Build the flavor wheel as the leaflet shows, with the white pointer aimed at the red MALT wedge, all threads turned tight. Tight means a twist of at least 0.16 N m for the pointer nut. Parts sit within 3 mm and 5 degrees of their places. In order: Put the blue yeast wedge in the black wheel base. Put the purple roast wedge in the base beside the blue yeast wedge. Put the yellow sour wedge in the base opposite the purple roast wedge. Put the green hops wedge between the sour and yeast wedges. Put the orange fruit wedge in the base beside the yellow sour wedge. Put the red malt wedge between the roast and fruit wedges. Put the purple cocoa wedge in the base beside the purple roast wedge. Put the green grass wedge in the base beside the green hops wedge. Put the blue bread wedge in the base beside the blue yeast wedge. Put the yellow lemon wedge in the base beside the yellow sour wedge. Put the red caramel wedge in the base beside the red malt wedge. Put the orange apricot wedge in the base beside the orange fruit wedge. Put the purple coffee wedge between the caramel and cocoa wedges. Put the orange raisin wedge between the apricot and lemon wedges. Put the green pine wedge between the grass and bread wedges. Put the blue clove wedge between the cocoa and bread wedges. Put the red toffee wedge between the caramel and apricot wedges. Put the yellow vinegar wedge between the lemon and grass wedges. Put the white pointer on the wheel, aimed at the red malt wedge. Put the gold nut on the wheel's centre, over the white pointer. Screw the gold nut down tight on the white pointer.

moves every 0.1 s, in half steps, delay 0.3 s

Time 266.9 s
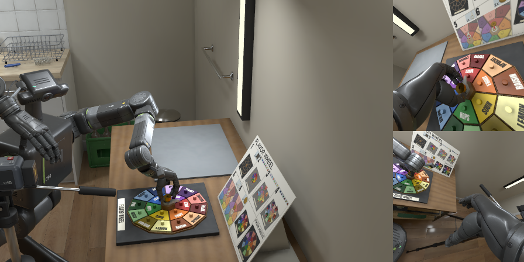C526 R384656529499600501596501473096t515488623i521606624m504606625r487607622l472604602e332658482 L469736593501600500430500429030t515476624i524430625m506431626r490460566l478460559e444671651

L498498502500502502500i500504500
L498498502500520502500i500505500
L498500502500542500500t500494499i499501499m500503499
L500498502500574500500t500490498i499503499m500506499r500500498l501500498
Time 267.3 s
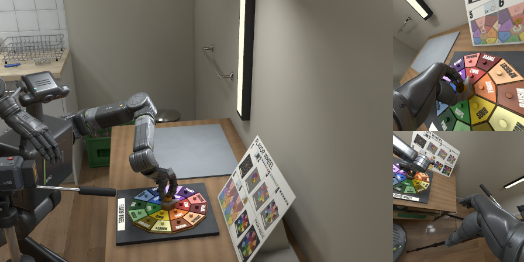C526 R384656529499600501596501473096t515488623i521606624m504606625r487607622l472604602e333658483 L469736593501600500446500416025t515475625i524435625m506436626r490460566l478460559e443669647

L498498500500598500500t500490498r500500497
L498498502500612500500i499505499r500500497l501500497
L498498502500618500500r500500497
L498498502500618500500t500491498i499506498m500505498r500500497l500500498
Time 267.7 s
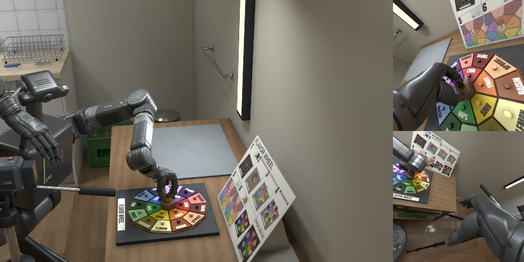C526 R384656529499600501596501473096t515488623i521606624m504606625r487607622l472604602e333658482 L469736593500600500420500440023t515474624i524435625m506437625r490460565l479460558e443666656

L498498502500618500500t500489498r500500497l500500498e492518610
L498498502498614500500m500506498r500500497l500500498
L498498502498608502500r500499497l500499498
L498498502498600502500t500489497l500499498e489526564
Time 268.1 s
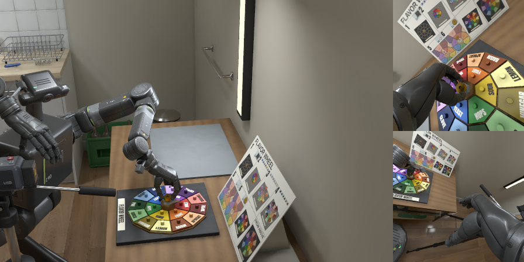C526 R384656529499600501596501473096t515488623i521606624m504606625r487607622l472604602e333658482 L469736593500600501400500504022t515473624i523435625m506437625r490460561l479460556e443668671

L498498502498592500500r500499498l500499498
L498498502498584500500
L498498502500582502500
L498498502500582502500r499499499l500499499e510540498
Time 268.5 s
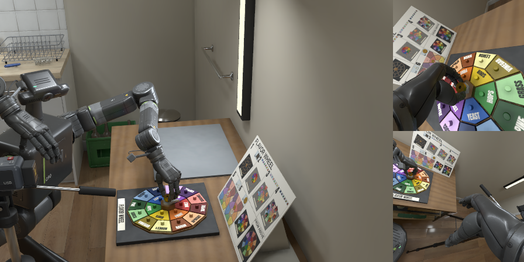C526 R384656529499600501596501473096t515488623i521606624m504606625r487607622l472604602e332658482 L469736593500600501435500576022t515472624i523435625m506437625r490459558l479459553e441673689

L498498502500582500500t500491498
L498498502500590500500t500490497r499498499
L498498502500600500500t500493498i500505499m500505498e523548447
L498498504500608500500
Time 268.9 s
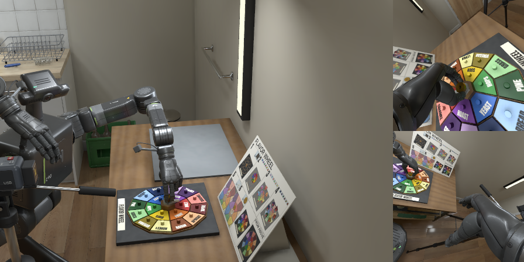C526 R384656529499600501596501473096t515488623i521606624m504606625r487607622l472604602e332658482 L469736593500600500484500599022t515472624i523435625m506437625r490458556l478458551e443681690

L498498504500616500500
L498498504500618500500e518516388
L498498504500618500500
L498496504500608500500t500497499i500502499m500502499
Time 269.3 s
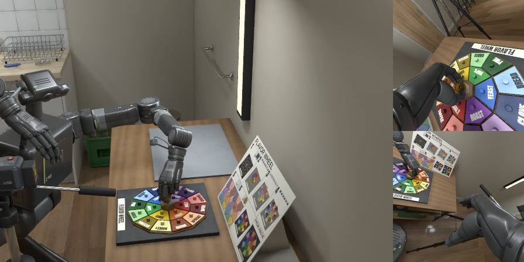C526 R384656529499600501596501473096t515488623i521606624m504606625r487607622l472604602e332658482 L469736593500600500541499591022t515473624i524435625m506436625r490457556l478458551e446688681

L498496504502586500500t500499500i500499500m500500501
L498496504502556500500t500501500m500499500e495490436
L498496504502526500500t500501500i500498500m500498500
Lt500502500i500498500m500498499
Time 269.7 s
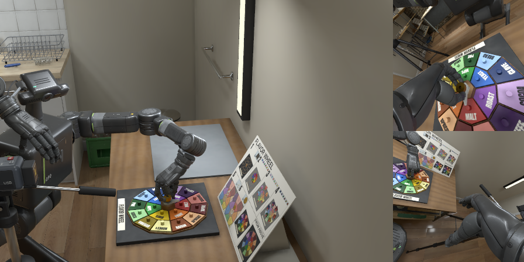C526 R384656529499600501596501473096t515488623i521606624m504606625r487607622l472604602e332658482 L469736593500600499596500529023t515474624i524435625m506436625r490457556l478458551e448691655

Lt500503500i500497500m500497500
L500500502500500498500t500507500i500493500m500491500r500502504l501502502
Lt500505500r500501504l500501503
Lm500495500r500502507l501502506
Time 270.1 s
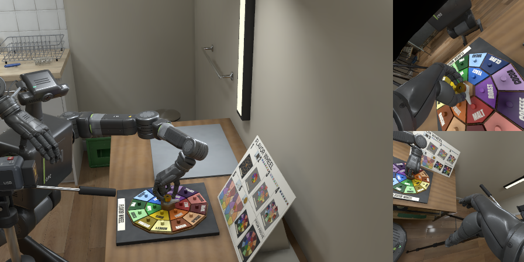C526 R384656529499600501596501473096t515488623i521606624m504606625r487607622l472604602e332658482 L469735593500600500599500512027t515475624i524433625m506434626r490457556l478458551e447690652

Ll500501504
L498498502500490500500m500501500r500499503l500500502
L498500502500480500500r500500502l500500502
L498500502498464502500i499500500r500500502
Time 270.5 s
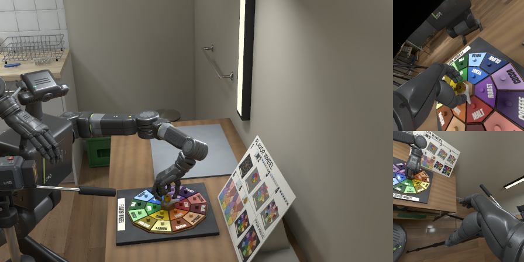C526 R384656529499600501596501473096t515488623i521606624m504606625r487607622l472604602e332658482 L469736593500600500599500512040t515481624i524426625m506425626r490459561l478460555e447690652

L498498502498448500500
L498498502500422500500r500501501l501500501e502500584
L498498504500400500500
L498498504500386500500r500500501e489490618
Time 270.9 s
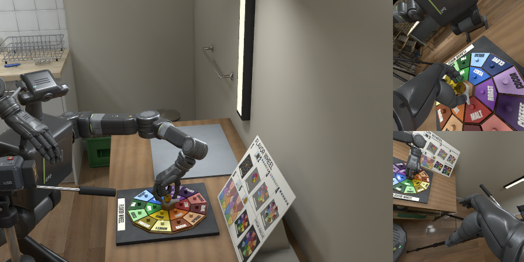C526 R384656529499600501596501473096t515488623i521606624m504606625r487607622l472604602e332658482 L469736593500600500597500524040t515481624i524426625m506426626r490459565l478460558e448690655

L500496504498386500500
L498496502498386500500e476466597
L498496500498390498500e474446575
L498496500498400498500e473432553
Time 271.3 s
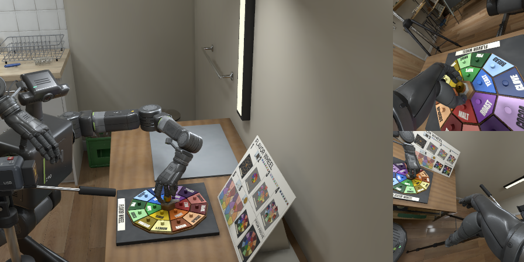C526 R384656529499600501596501473096t515488623i521606624m504606625r487607622l472604602e332658482 L469736593500600501566499575040t515481624i523426625m506426626r490460566l479461559e447690674

L498498500498410498500
L498498502498420500500e480430508
L498498502498422500500
L498496502498424500500e490452486
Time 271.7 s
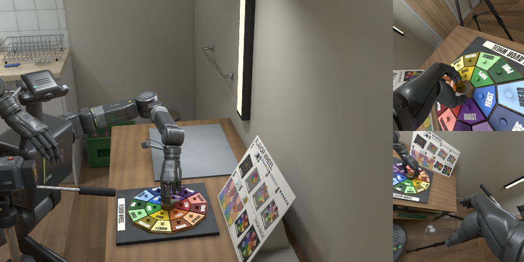C526 R384656529499600501596501473096t515488623i521606624m504606625r487607622l472604602e332658482 L469736593500600501490499600040t515481624i523426625m506426626r490460566l479460559e442678690

L498498500500420500500e506494482
Re498500500 L500498500500408500500e515518470
L502496500500396500500
L500498502500388498500
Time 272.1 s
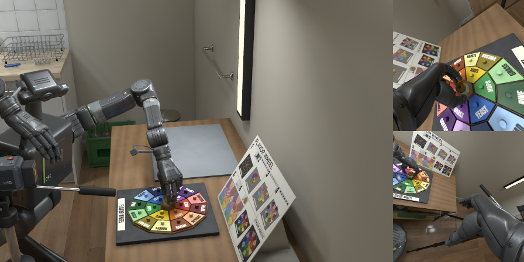C526 R384656529499600501596501473096t515488623i521606624m504606625r487607622l472604602e333658482 L469736593500600500442500582040t515481624i523426625m506426626r490460566l479460559e440669688

L498496500500384498500
L498496500500386500500e512484394
L498498502500384500500t500498500i500502500m500503500
L500498504502384500500t500495500i500505500m500505500e502500392
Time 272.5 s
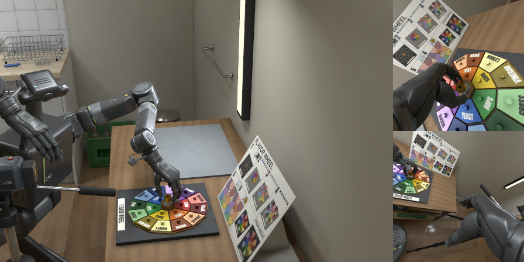C526 R384656529499600501596501473096t515488623i521606624m504606625r487607622l472604602e332658482 L469736593499600500406499535040t515481624i523426625m506426626r490460566l479460559e443670680

L498498502502386502500i500505500m500506500
L496498502502404502500t500496500i500505500m501506500e496512418
L496498502502426502500t500496500i500505500m501506500
L496498504502458500500t500496500i500505500m500506500
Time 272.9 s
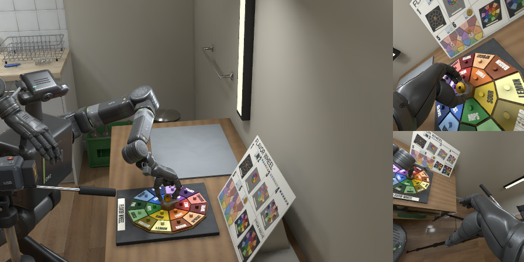C526 R384656529499600501596501473096t515488623i521606624m504606625r487607622l472604602e332658482 L469736593501600499409500460036t515479624i523428625m506429626r490460566l479460559e444668660

L496500502t500496500i500505500m500501499
Lt500499500i500501500m500503499
L498498500500504502500t500495499i500503499m500504498r500500499
L498498502500522500500t501491497i499505498m499507497r500500497l500500497
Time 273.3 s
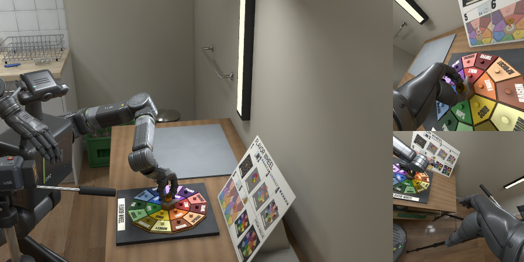C526 R384656529499600501596501473096t515488623i521606624m504606625r487607622l472604602e332658482 L469736593500600500441500419025t515474624i523434626m507434626r490460566l479460559e443671648

L498498502498544500500m499507498
L498498502498576500500t500491498i499506499m500507498r500500497e501480558
L500498502500600500500r500500497l501499498
L498498502500614500500t499493498i500505498m500505498l501499498
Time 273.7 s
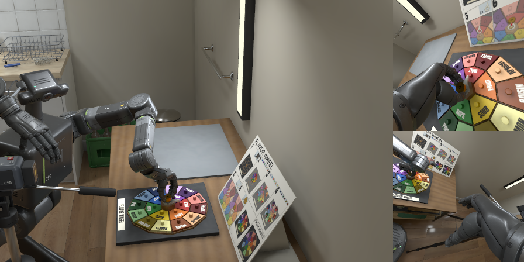C526 R384656529499600501596501473096t515488623i521606624m504606625r487607622l472604602e332658482 L469736593500600500438500421023t515473624i524435626m506435626r490460565l479460558e443671649

L498498500500616500500t499491498r500500497l501499498e498502604
L498498500498618500500t499490498m500506498l500500498
L498498502498616500500i499505499r500499497l500500498e490514602
L498498502498610500500l500500498
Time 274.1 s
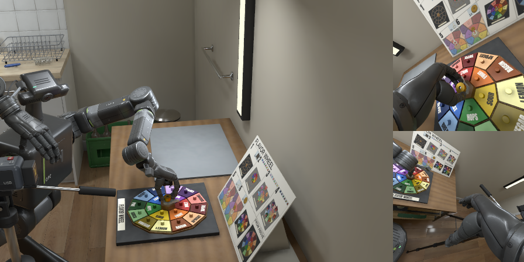C526 R384656529499600501596501473096t515488623i521606624m504606625r487607622l472604602e332658482 L469736593500600500404500471023t516473624i524435625m506436626r490460561l479460555e444668663

L498498502500604500500r500499498l500499498e486514574
L498498502500596500500
L498498502498588500500
L498498502498584500500r500499499
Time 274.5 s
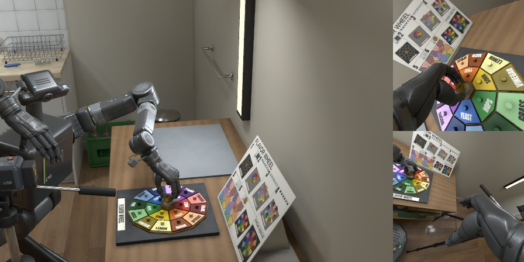C526 R384656529499600501596501473096t515488623i521606624m504606625r487607622l472604602e332658482 L469736593500600500411500546022t515473624i524436625m506436626r490459558l479459552e442670682

L498498504498582500500e504534512
L498498502500580500500
L498498502500580500500t500492498i499504499m500506498r499499499
L498498502500588500500t500491498i499505499e519550468
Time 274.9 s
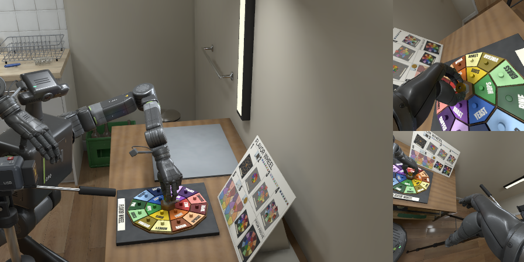C526 R384656529499600501596501473096t515488623i521606624m504606625r487607622l472604602e332658482 L469736593500600500455500589022t515473624i524436625m506435626r490458557l478458551e441676690

L498498502500600500500t500492498i499504499
L498498502500612500500t499494498m500505498
L498498502500616500500t499492498e522528404
L498498502498618500500t499491498m500506498
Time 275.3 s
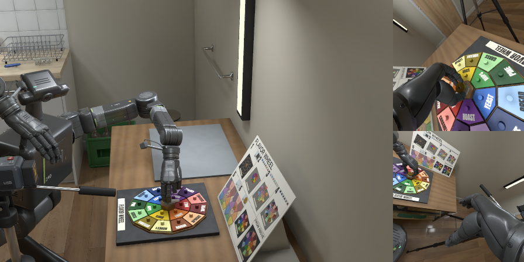C526 R384656529499600501596501473096t515488623i521606624m504606625r487607622l472604602e332658482 L469736593500600500507500600022t515473624i524436625m506435626r490457556l478458551e444684688

L500498502500618500500t499490498i499505499e509502374
L500498502500606500500t500495499i499503499m500503499
L498496502500584498500t500501500i500500499m500499500
L498496502500556498500i500499500
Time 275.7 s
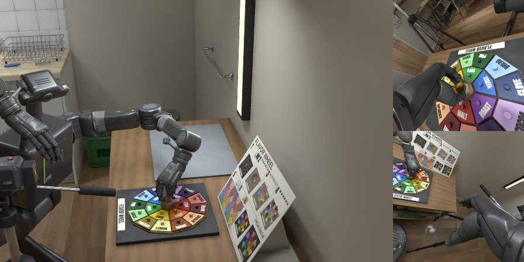C526 R384656529499600501596501473096t515488623i521606624m504606625r487607622l472604602e332658482 L469736593500600500574500567022t515473624i524436625m506436626r489457556l478458551e448690671

L500496502502528498500t499501500i500498500m500498500
L500498504t499501500i500497501m500497500
Lt499502500i500497500m500497500
Lt499507500i500493500m500492500r500500503l500502502
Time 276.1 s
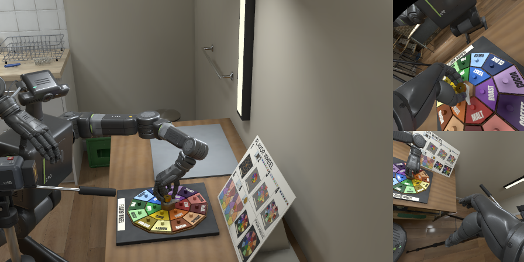C526 R384656529499600501596501473096t515488623i521606624m504606625r487607622l472604602e332658482 L469736593499600499599501512026t516475624i524435625m506435626r489457556l478458551e447691652

Lt499505500r500501504l501503503
Lr500502507l501502505
hold
L500500502500500498500r500499503l501501503
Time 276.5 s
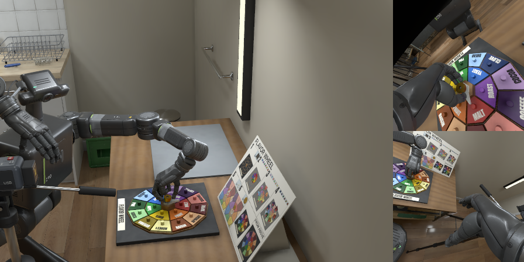C526 R384656529499600501596501473096t515488623i521606624m504606625r487607622l472604602e332658482 L469736593500600500599500511036t515479624i524429625m506428626r490458558l478460552e447690651

Lr500500502l500500502
Lr500500502l500500502
L500498504500488500500
L498498504500468500500r500501501l500500501e503496532
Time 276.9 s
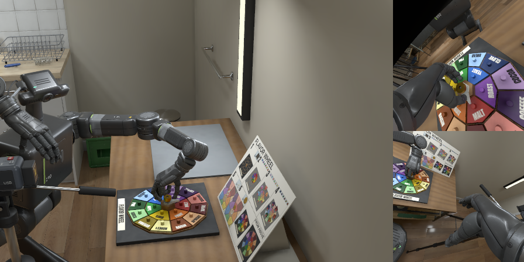C526 R384656529499600501596501473096t515488623i521606624m504606625r487607622l472604602e332658482 L469736593500600500599500511040t515481624i524426625m506425626r490459564l479462557e447690651

L498498504500438500500
L500498504500410498500
L500498504498392500500l501499501e496498616
L498498502498384500500
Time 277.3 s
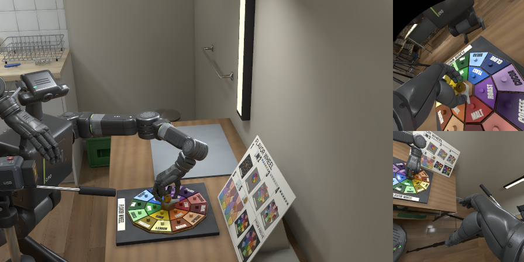C526 R384656529499600501596501473096t515488623i521606624m504606625r487607622l472604602e332658482 L469736593500600500598500520040t515481624i524426625m506425626r490459565l478462559e448690654

L498496502498384500500
L498498500498384498500e476470597
L498496500496392498500e474446575
L496496500496402498500
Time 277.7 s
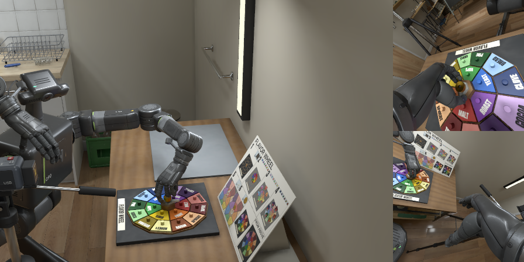C526 R384656529499600501596501473096t515488623i521606624m504606625r487607622l472604602e332658482 L469736593501600501565499576040t515481624i524426625m506425626r490460566l479461560e447689674

L498496502496414500500e477430529
L498498502498418500500
L500498502498420500500
L498496500500422498500e492456484
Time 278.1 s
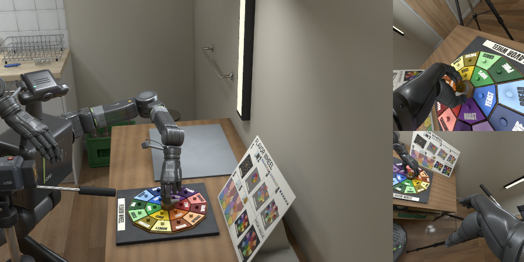C526 R384656529499600501596501473096t515488623i521606624m504606625r487607622l472604602e332658482 L469736593501600501490499600040t515481624i524426625m506425626r490460566l479461560e442677690

L498498500500418500500e508500482
Re502500500 L498498500500408500500e515518470
L500498502498398498500
L500496500498390498500
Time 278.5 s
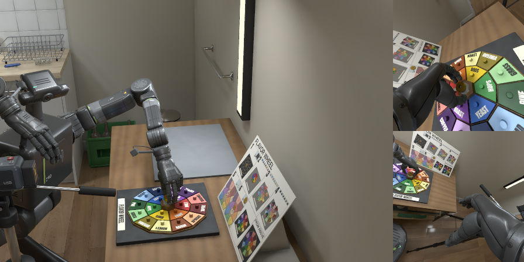C526 R384656529499600501596501473096t515488623i521606624m504606625r487607622l472604602e332658482 L469736593500600500447500585040t515481624i524426625m506425626r490460566l479461560e440668688

L500496500500386498500e512480402
L500496500500382500500
L498498502502382500500t500495500i500504500m501506499e506488388
L498500502500382500500i500505500
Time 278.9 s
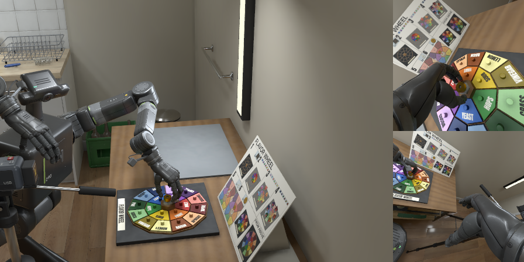C526 R384656529499600501596501473096t515488623i521606624m504606625r487607622l472604602e332658482 L469736593500600500406500535040t515481624i524426625m506425626r490460566l479461560e443670680

L498498502502390500500t500495500i500505500m500506500
L496498502502410500500t500495500i500505500m500505500
L496498502502438502500t500501500i500505500m500505500e497512450
L498498504500468500500t500501500i500505500m500505500
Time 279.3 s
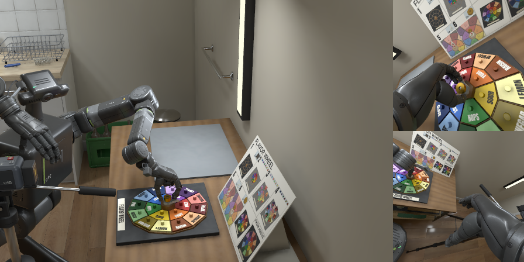C526 R384656529499600501596501473096t515488623i521606624m504606625r487607622l472604602e332658482 L469736593501600499413501450031t515477624i524430625m507431625r490460566l479461560e444669655

L498498504500490500500i500505500m499500500
Li500505500m500499500
L498500502500510502500t501498500i500501500m500502500
L498500500500530500500t501493499i499502499m500504499r500500499l500500499
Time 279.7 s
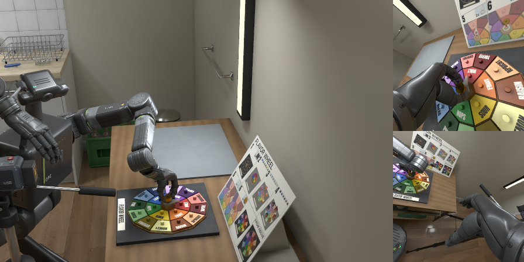C526 R384656529499600501596501473096t515488623i521606624m504606625r487607622l472604602e332658482 L469736593501600500438501422026t515477625i524436625m506436626r490460566l479461560e443670649

L498498502500556500500r500500497l500500497
L498498502500586500500t500493499i499503499m500504499e501484562
L498498502500604502500i499505498m500504498r500500497l501500497
L498498502500614500500t499492498m500504498r500500497e498492602
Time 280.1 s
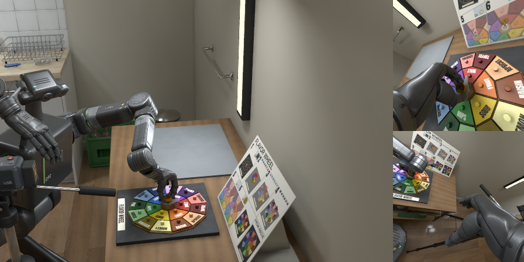C526 R384656529499600501596501473096t515488623i521606624m504606625r487607622l472604602e332658482 L469736593501600500432501427024t515475625i524437626m506436626r490460566l479461560e444670650

L498498502500616500500t499491497i499505498m500505498l501499498
L498496504500616500500t499490497i499506498r500499497l500500498e492512606
L498498504500614502500l500500498
L498496504498606500500t498490498m500506498r500499497l500500498e486516582
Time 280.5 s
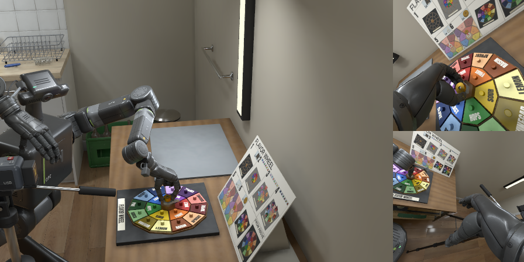C526 R384656529499600501596501473096t515488623i521606624m504606625r487607622l472604602e332658482 L469736593500600501400500493023t516474624i524437625m506437625r490460561l479461556e444668671

L498496504498600500500l500499498e485512566
L500496504498590500500
L500498504500584502500r500499499l500499499
L500498504500582502500
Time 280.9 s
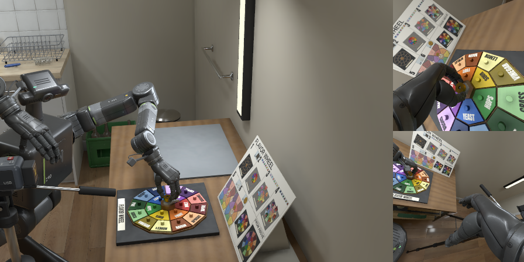C526 R384656529499600501596501473096t515488623i521606624m504606625r487607622l472604602e332658482 L469736593500600501417500556022t516474624i524437625m506436625r490459558l479460553e442671684

L500498504500582502500e508538504
L500496504498580502500r500499499l500499499
L500496504500582502500
L500498504500592502500
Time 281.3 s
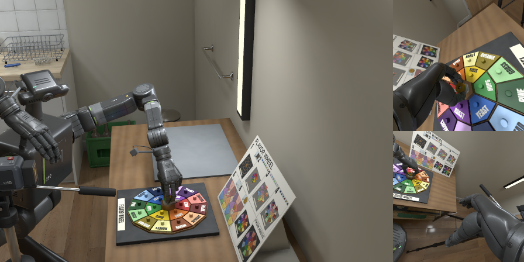C526 R384656529499600501596501473096t515488623i521606624m504606625r487607622l472604602e332658482 L469736593501600501463499593022t515473624i524437625m506436625r490458557l478459552e441676690

L502496504500604502500e525544433
L502496504500612502500
L500496504500616502500e520518394
L500496504500618502500
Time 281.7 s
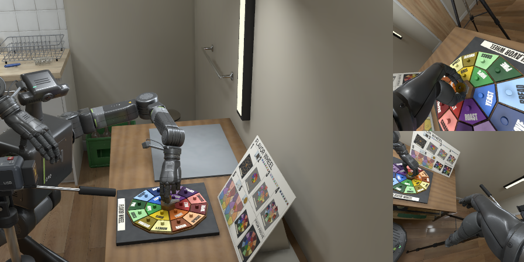C526 R384656529499600501596501473096t515488623i521606624m504606625r487607622l472604602e332658482 L469736593501600501518499598022t515473624i524437625m506436625r490458556l478458551e444685686

L500496502502614502500t498494498i500505499m500506498
L500496502502594502500t499498500i500502500m500502500e498498390
L500496502502572502500t500501500i500499500m500499500
L500496504502540500500t500501500i499499500
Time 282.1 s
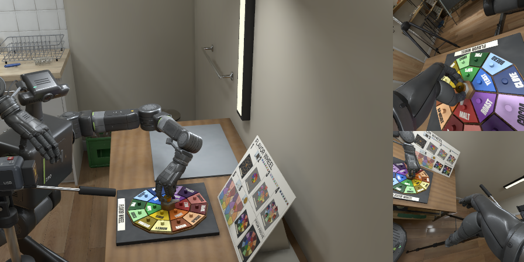C526 R384656529499600501596501473096t515488623i521606624m504606625r487607622l472604602e332658482 L469736593501600499587499550022t516473624i524436625m506436626r490457556l478458551e448691662

Lt500502500i499499500m500498500
Lt500502500i500498500m500498500
Lt500505500i500494499m500493499r500501502l500501501
Lt500505500i500493499m500491499r500503503l500500503
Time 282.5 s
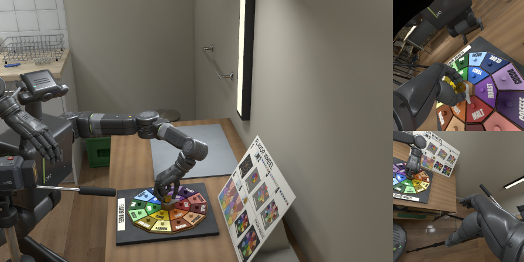C526 R384656529499600501596501473096t515488623i521606624m504606625r487607622l472604602e332658482 L469736593501600500599500511026t516475624i524434626m506434626r490457556l478458551e447690652

Lm500494500r500502506l500501504
Lm500498500l501502506
L498496500500500502500i500499501r500500503
Lm500501500r500500502l500500502
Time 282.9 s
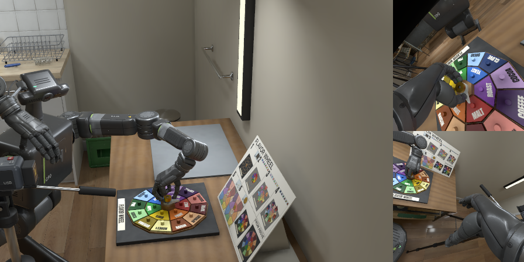C526 R384656529499600501596501473096t515488623i521606624m504606625r487607622l472604602e332658482 L469736593501600500599499510038t515480624i524428625m507426625r490460559l478458553e447690651

L496498500r500500502l500500502
Lr500500502
L498498502498488500500r500500502
L500498504498468500500r500500502l501501501
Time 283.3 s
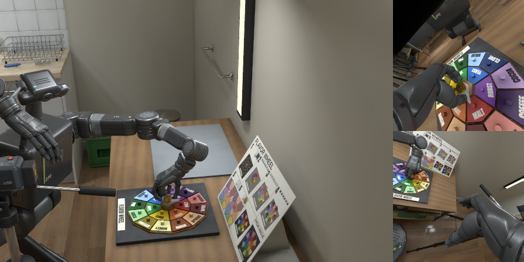C526 R384656529499600501596501473096t515488623i521606624m504606625r487607622l472604602e332658482 L469736593500600501599500510040t515481624i524426626m507426625r490460563l478460558e447690650

L500498504500440500500e505502564
L498500504500414500500
L498498504500394500500e498494614
L498498504500386500500
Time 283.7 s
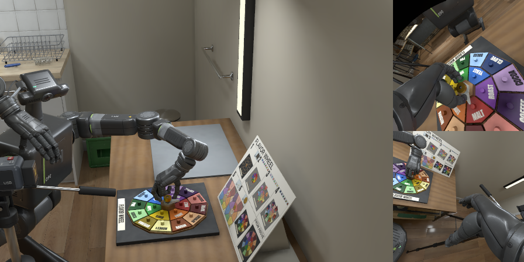C526 R384656529499600501596501473096t515488623i521606624m504606625r487607622l472604602e332658482 L469736593500600500598500519040t515481624i524426626m507426625r490460565l478461560e448690653

L498496502500386500500e482478608
L498498502498384500500
L498496500498392498500e474450577
L498496500498402498500e473434553
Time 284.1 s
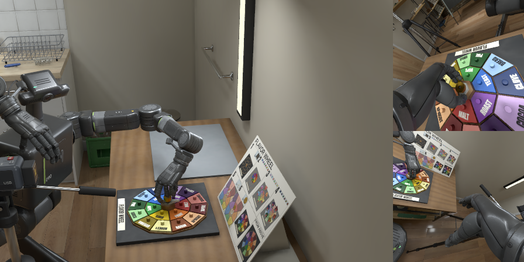C526 R384656529499600501596501473096t515488623i521606624m504606625r487607622l472604602e332658482 L469736593500600501567499574040t515481624i524426626m507426625r490460566l479461560e448689673

L498496500498412498500
L498498502498416500500
L500498502498420500500e480426494
L498496502500424500500e486438482
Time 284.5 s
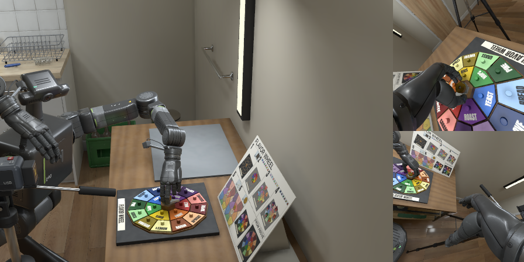C526 R384656529499600501596501473096t515488623i521606624m504606625r487607622l472604602e332658482 L469736593500600501501499600040t515481624i524426626m507426625r490460566l479461560e443681688

L498498502500420500500e500480482
L498498500500412500500e515518476
L500498500500406498500
L500496500500396498500
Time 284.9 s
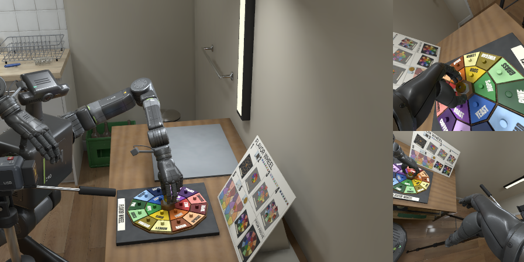C526 R384656529499600501596501473096t515488623i521606624m504606625r487607622l472604602e333658482 L469736593499600500449499586040t515481624i524426626m507426625r490460566l479461560e439667688

L500498500500390498500e510474410
L500498500502384500500
L500498502502384500500t500496500i500506500m500505500
L498498502502384500500t500495500e502500390
